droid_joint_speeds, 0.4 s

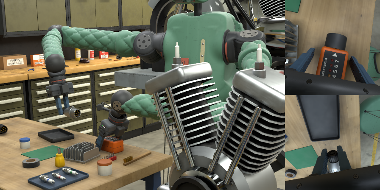R joints 28 98 -37 133 -85 68 -33, 499 -464 121, 8 20 -98, -94 34 0, 23. L joints 68 19 -84 110 -101 69 -21, 571 -211 21, -16 -44 -89, -95 32 1, 85. Torso joints 699. Camera 1997 638 517, -89 -43 -18, -43 90 -3

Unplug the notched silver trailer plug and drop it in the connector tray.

[0.04, 0.31, -0.32, -0.18, 0.22, -0.30, -0.47, 1.00, 0.05, 0.00, 0.04, 0.03, 0.06, 0.04, 0.03, 0.23, 0.001]
